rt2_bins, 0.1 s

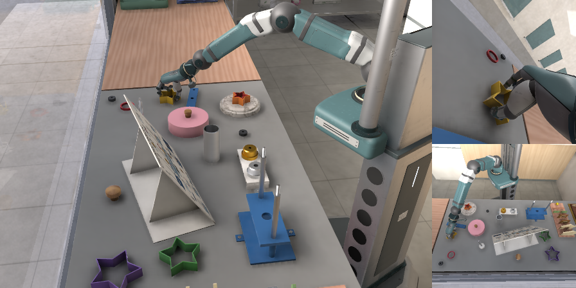R 693 439 24, 24 3 -97, 72 67 20, 32, tips 15 14 124, 15 80 125, 6 44 74. Base. Camera -717 1144 873, 68 -45 -57, -56 -83 -1

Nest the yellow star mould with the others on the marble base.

0 129 128 128 133 132 122 167 128 128 128 128 128 128 128 128 128 128 128 128
